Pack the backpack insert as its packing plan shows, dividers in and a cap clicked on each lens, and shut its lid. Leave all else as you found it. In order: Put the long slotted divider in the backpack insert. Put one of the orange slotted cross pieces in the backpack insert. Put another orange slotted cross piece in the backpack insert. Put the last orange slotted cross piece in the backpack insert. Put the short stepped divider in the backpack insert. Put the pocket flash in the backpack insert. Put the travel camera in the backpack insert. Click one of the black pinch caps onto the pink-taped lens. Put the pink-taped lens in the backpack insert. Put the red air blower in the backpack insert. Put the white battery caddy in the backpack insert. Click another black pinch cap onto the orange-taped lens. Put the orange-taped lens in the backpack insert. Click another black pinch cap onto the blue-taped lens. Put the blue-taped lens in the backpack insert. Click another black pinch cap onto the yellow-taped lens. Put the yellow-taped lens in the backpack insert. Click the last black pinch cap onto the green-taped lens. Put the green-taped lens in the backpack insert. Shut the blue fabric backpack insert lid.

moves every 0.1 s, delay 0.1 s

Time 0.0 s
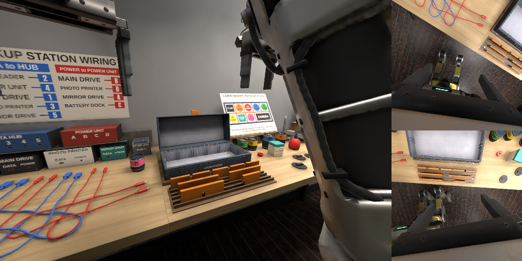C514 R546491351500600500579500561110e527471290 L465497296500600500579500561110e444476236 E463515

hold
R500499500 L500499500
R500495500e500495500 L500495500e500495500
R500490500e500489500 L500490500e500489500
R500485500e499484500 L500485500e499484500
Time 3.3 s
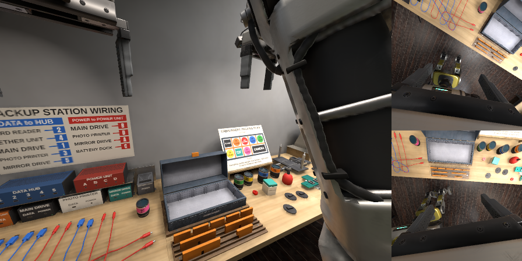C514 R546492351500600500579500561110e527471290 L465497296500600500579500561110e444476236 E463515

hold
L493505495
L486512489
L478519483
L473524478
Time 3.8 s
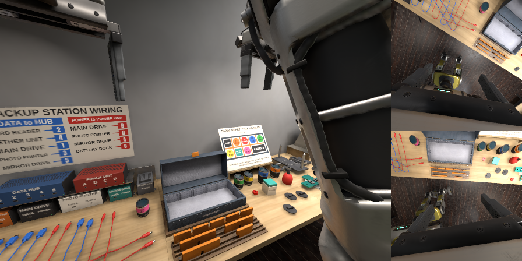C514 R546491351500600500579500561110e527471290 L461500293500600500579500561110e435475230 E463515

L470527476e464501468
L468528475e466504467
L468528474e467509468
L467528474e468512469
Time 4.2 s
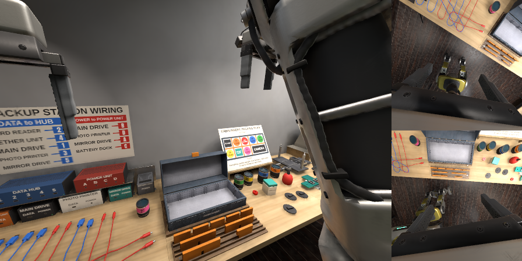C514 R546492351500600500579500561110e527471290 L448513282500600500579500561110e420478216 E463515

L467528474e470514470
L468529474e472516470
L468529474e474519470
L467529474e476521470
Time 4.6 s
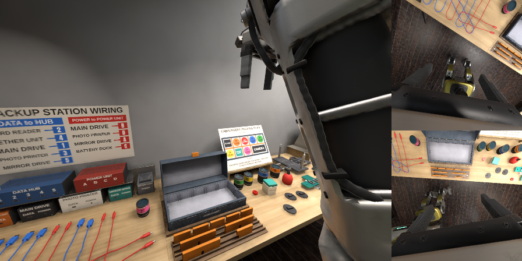C514 R546492351500600500579500561110e527471290 L436524272500600500579500561110e410483205 E463515

L467529474e479523470
L468529474
L468528474
L468528474
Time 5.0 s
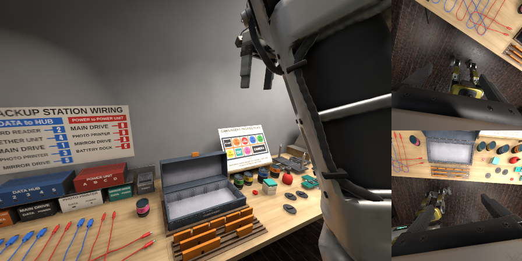C514 R546491351500600500579500561110e527471290 L421537260500600500579500561110e400493192 E463515

L467529474
L467529474e491531470
L468529474e494531471
L469528475e494537473
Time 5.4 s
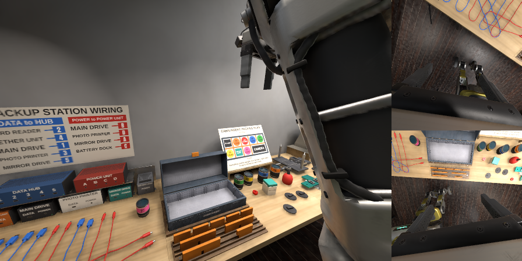C514 R546491351500600500579500561110e527471290 L405551247500600500579500561110e394511175 E463515

L470527476e496537477
L472525479e499533479
L479518484
R500500500 L486512489
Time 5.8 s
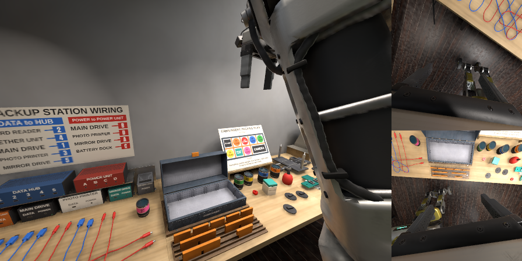C514 R546491351500600500579500561110e527471290 L394562238501600500579499561110e393523167 E463515

L493506494
hold
hold
hold
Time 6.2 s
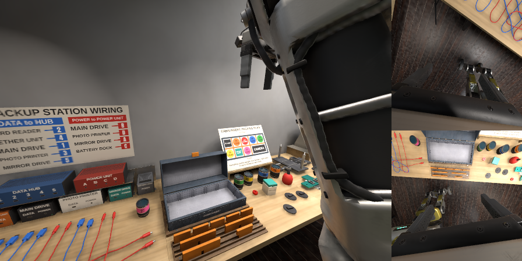C514 R546491351500600500579500561110e527471290 L390565235500600500579500561110e393527165 E463515

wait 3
R500500501
R501500502501501500500
R502500503502502500500
R503500503503502500500
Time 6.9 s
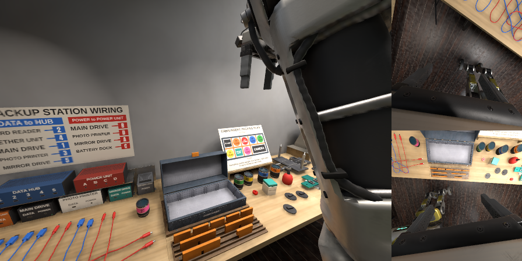C514 R546491351500600502580499560110e527471290 L390565235500600500579500561110e393527165 E463515

R503500504504502500500e495502501
R504499505504503500500e493503502
R504499506505504499500e494502502
R505499506506504499500e495501500
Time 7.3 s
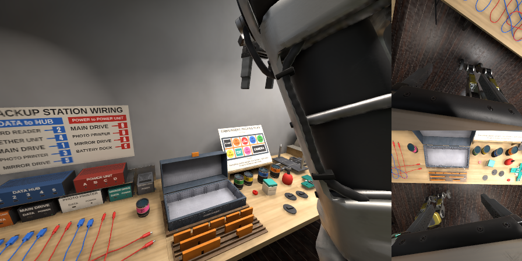C514 R548491353500600507582496557110e525472291 L390565235500600500579500561110e393527165 E463515

R506498507507504499500e494502501
R507496508507505499500e494502502
R508495508508505499500e493503501
R510494508510506499500e492503500
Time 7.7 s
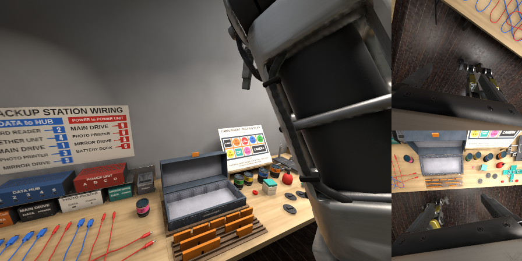C514 R551490356503598517586489550110e523473291 L390565235500600500579500561110e393527165 E463515

R510492508511506498500e491504500
R510490508512507498500e491504501
R511488508513507497500e490505501
R513484508514507496500e490505501
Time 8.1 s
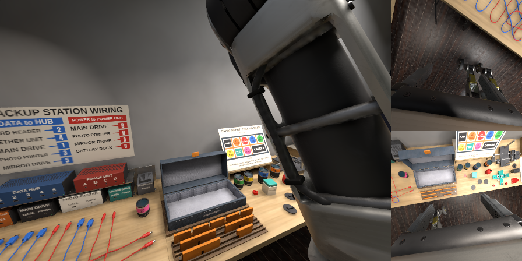C514 R555486360507594534590479538110e519474291 L390565235500600500579500561110e393527165 E463515

R513481507515507496500e489505501
R513477505517507496500e488505501
R513473503518508495500e487506500
R514470501519508494500e488507500
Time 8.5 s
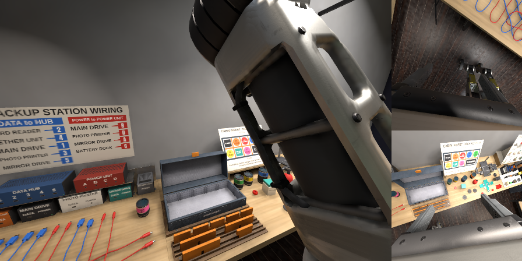C514 R561477363518583554592466522110e514477292 L390565235500600500579500561110e393527165 E463515

R514468499519508492500e487508501
R514465496518508490500e486509503
R515465492516508486500e486511506
R517468488512509482500e486514510
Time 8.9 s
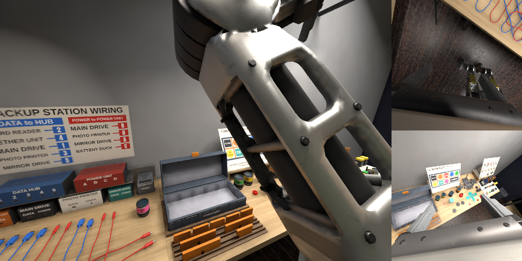C514 R567462362535561571587451499110e509480292 L390565235500600500579500561110e393527165 E463515

R519472485507510477500e487517515
R521478483499512472500e488521521
R521484480488515466500e490527527
R517488477479519463500e492531531
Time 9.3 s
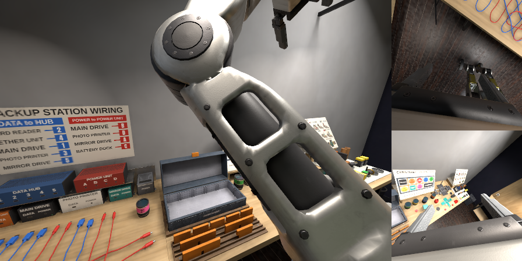C514 R576451355565538566561423484110e503487299 L390565235500600500579500561110e393527165 E463515

R511490475472521463500e494535533
R503489473466523465500e498538534
R493488471462527467500e501541533
R483486469461531469500e505545533
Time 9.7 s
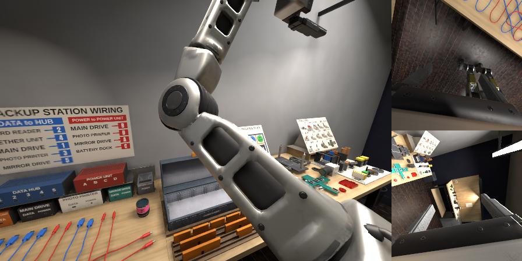C514 R579446343595513527509401514110e500502312 L390565235500600500579500561110e393527165 E463515

R474486467460536472500e511548533
R465489463461544476500e519550533
R456494460465552480500e531551534
R449501460474557485500
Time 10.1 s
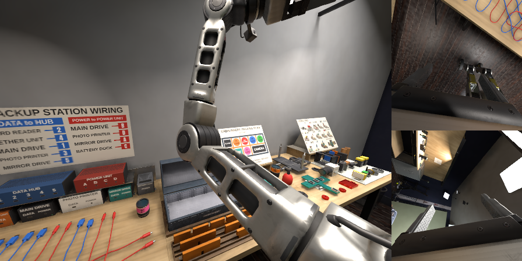C514 R563440325588468465503430572110e508528330 L390566235500600500579500561110e393527165 E463515

R444509464483558488500
R438516471491557489500e551537521
R433523481498555489500e558531517
R431530492502552487500e558526511
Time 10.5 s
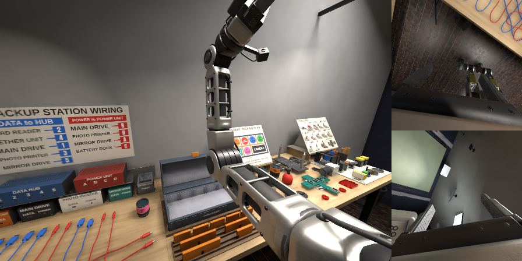C514 R536446313529447420551438560110e529544339 L390565235500600500579500561110e393527165 E463515

R435536502504546486500e558523505
R446536510503538486500e560518500
R462530513500528486500e559512496
R480516513493517488500e556504493
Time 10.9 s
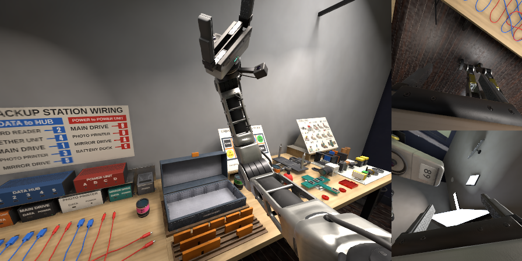C514 R514460315475449417561426527110e547552340 L390566235500600500579500561110e393527165 E463515

R494500513484507490500e553498490
R501488515476501491500e547494488
R502484518472497492500e541492487
R499486523471496491500e535491487
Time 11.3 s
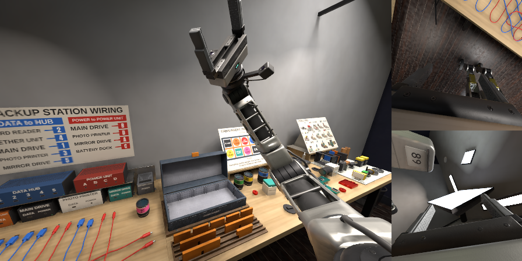C514 R511459322460434436552426543110e570552336 L390565235500600500579500561110e393527165 E463515

R494491528470497490500e530491487
R490498533469498488500e528490486
R486506536468498486500e527489485
R482515537468499485500e526488484
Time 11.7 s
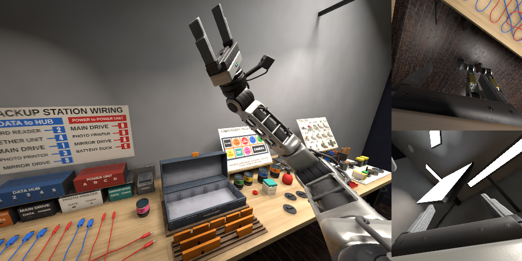C514 R507456335449420469538447575110e584548331 L390565235500600500579500561110e393527165 E463515

R479525537467500483500e525488483
R478536537467500481500e523488483
R478547536466500479500e521488483
R478558532465501476500e520487483
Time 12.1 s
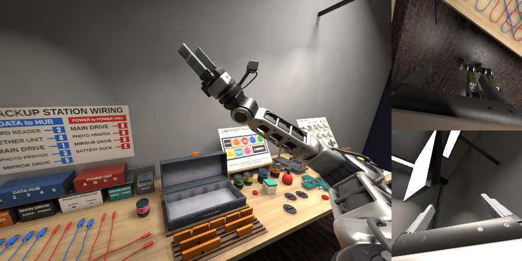C514 R497472353425435512527486595110e597542322 L390565235500600500579500561110e393527165 E463515

R479571527464500474500
R483578519465500473500
R488577510468499473500
R492570503473498475500
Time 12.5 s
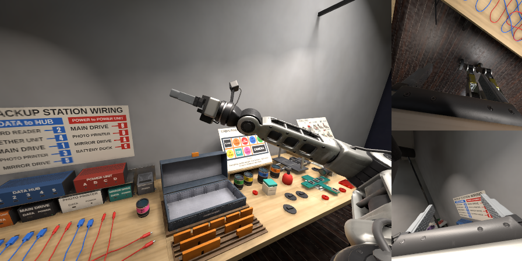C514 R490501361409476534529521593110e602538316 L390565235500600500579500561110e393527165 E463515

R494561497477498477500
R497553495481499478500
R499547493484498479500
R502543492486498480500e493506508
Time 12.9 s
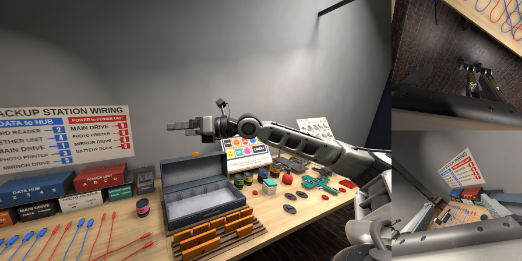C514 R488527360407519532537539584110e603537316 L390565235500600500579500561110e393527165 E463515

R505539491487499480500
R508536490488499481500
R511534489490499481500
R513531489490500481500
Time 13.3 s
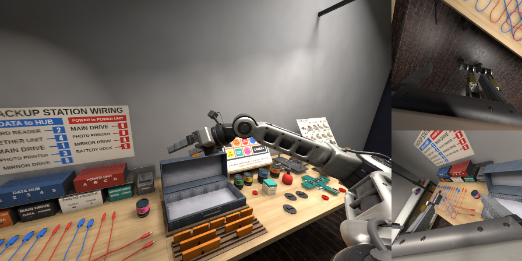C514 R490544356417551523548542577110e600540319 L390566235500600500579500561110e393527165 E463515

R515528489491500481500
R517525490492500481500
R519523490492500482500
R520520490493501483500
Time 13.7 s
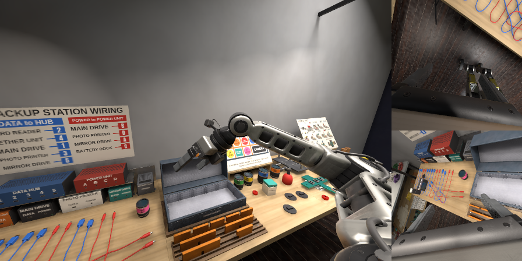C514 R498557350437577514560536571110e596543322 L390566235500600500579500561110e393527165 E463515

R521517491494501483500
R522514492494501484500
R522511492495501485500
R522509493496501485500
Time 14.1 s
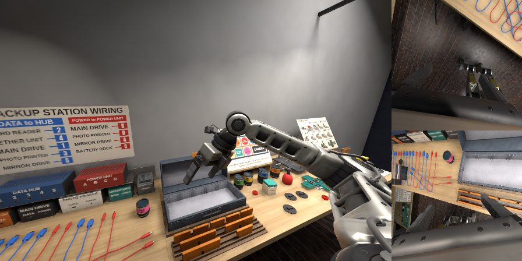C514 R507563347455589509568528568110e595543323 L390566235500600500579500561110e393527165 E463515

R521507494496502486500
R520506494496502487500
R519504494497501488500
R519502495498501489500
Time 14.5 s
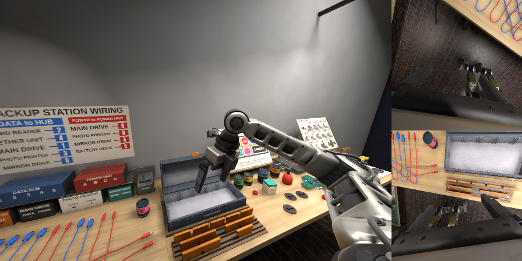C514 R516566344475597504574516565110e593544325 L390566235500600500579500561110e393527165 E463515

R517501496498502490500
R516501497498502491500
R514501497498501492500
R512500497498501493500
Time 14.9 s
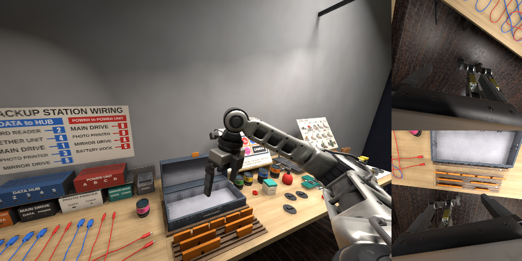C514 R523566343489599502578507563110e592544325 L390566235500600500579500561110e393527165 E463515

R510499498499501494500
R509499499499501495500
R507500499499501496500
R505500499499501497500
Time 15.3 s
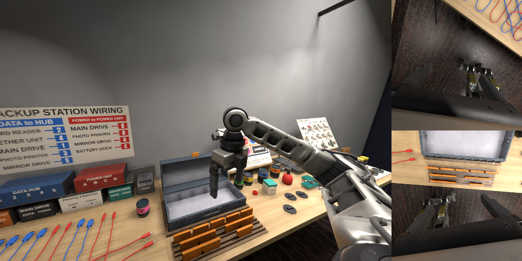C514 R528566342498600500579502561110e592544326 L390566235500600500579500561110e393527165 E463515

hold
R501499500500500499500
hold
hold
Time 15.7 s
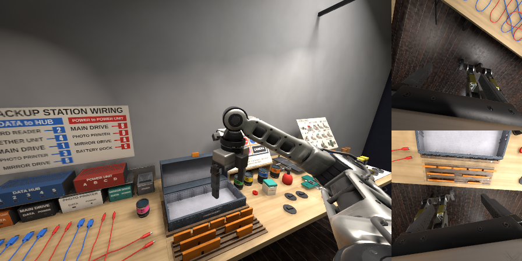C514 R529566342500600500579500561110e591543326 L390566235500600500579500561110e393527165 E463515

Re502496499
B504500506
B513500521
R498501500 B523501539
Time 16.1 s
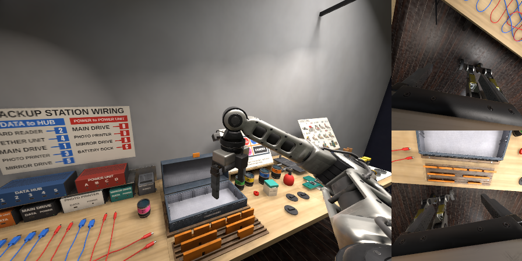C513 R529566342500600500579500561110e591543326 L390566235500600500579500561110e392527165 E463514

L498501501 B532502553
R497500501 B537502560
L499500499 B537502560
B533501554
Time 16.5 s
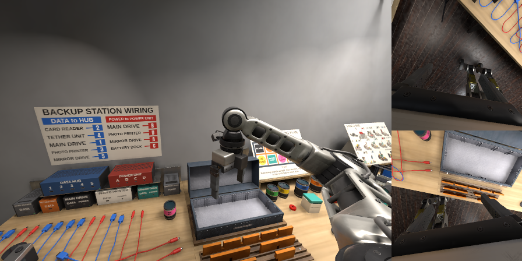C514 R528566342500600500579500561110e595543322 L390566235500600500579500561110e393527165 E463515

B525501542
R501500499 L501500500 B515501525
R502500499 B505500507
R503500499 L502499500 B501500492
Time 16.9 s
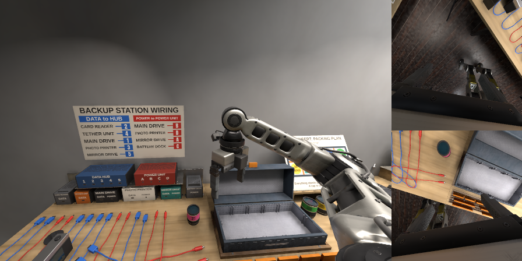C514 R529566342500600500579500561110e592543326 L390566235500600500579500561110e394528164 E463515

B502500480
R500500500 B505500470
B508500461
R501500500 L500500501 B511500452
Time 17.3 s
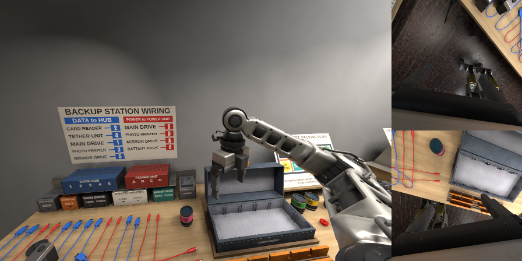C514 R529566342500600500579500561110e590543327 L390566235500600500579500561110e394527163 E463515

L500500501 B512499443
B513499436
R501500500 L500500501 B514499431
R501500500 B515499427
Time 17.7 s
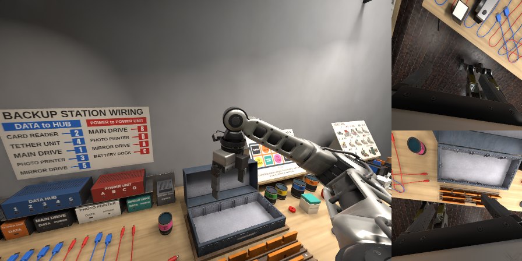C514 R529566342500600500579500561110e592542326 L390566235500600500579500561110e393527165 E463515

B516499424
B516499422
B516499422
B515499424
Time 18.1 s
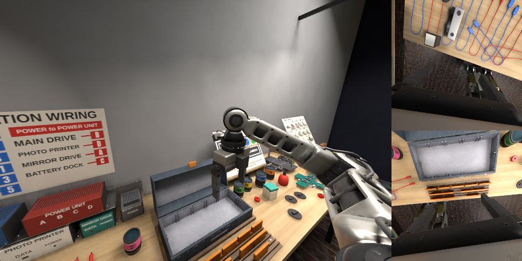C514 R529566342500600500579500561110e590542327 L390566235500600500579500561110e395527161 E463515

B514499428
B513499432
B512499438
B511499446
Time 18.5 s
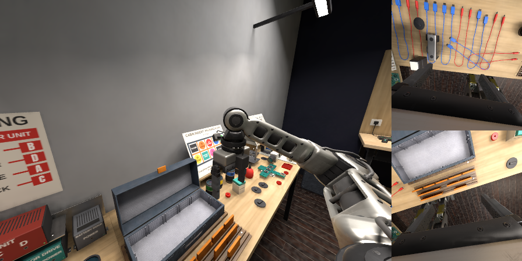C514 R529566342500600500579500561110e590542327 L390566235500600500579500561110e395527162 E463515

B510500455
B508500464
R499500500 L500500499 B505500474
B503500485
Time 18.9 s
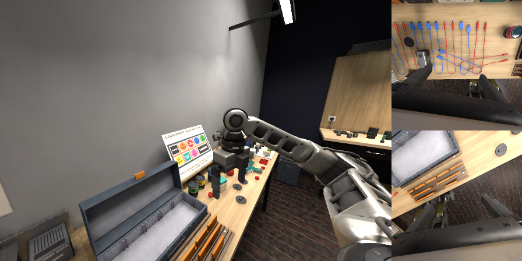C514 R529566342500600500579500561110e591542326 L390566235500600500579500561110e394527164 E463515

R499500500 L500500498
hold
hold
hold
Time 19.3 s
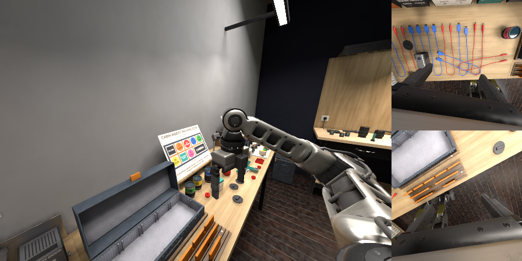C514 R529566342500600500579500561110e592543326 L390566235500600500579500561110e393527165 E463515

hold
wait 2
E512505
E537516
E571531
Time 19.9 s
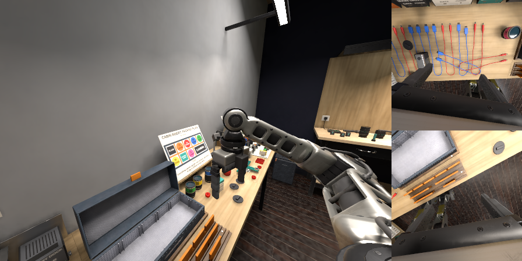C514 R532566341500600500581500559110e594542324 L390566238500600500581500559110e391527167 E464515

E602544
E621553
E623554
E608547
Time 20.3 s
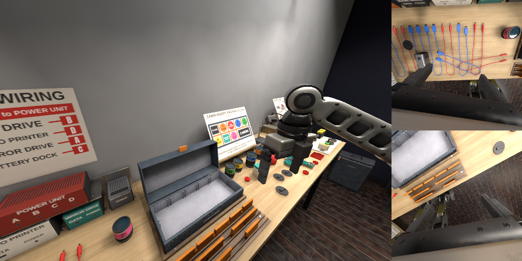C523 R569563325500600500596500526110e621539286 L400563278500600500596500526110e376524212 E485524

E578534
hold
hold
hold
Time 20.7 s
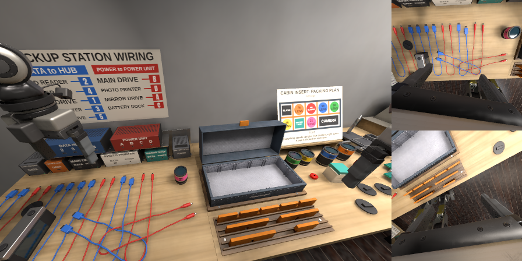C533 R600560294500600500599500488110e633536238 L426560316500600500599500488110e378521264 E507534

hold
hold
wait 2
R497504502500503500460
R494509503500508500460
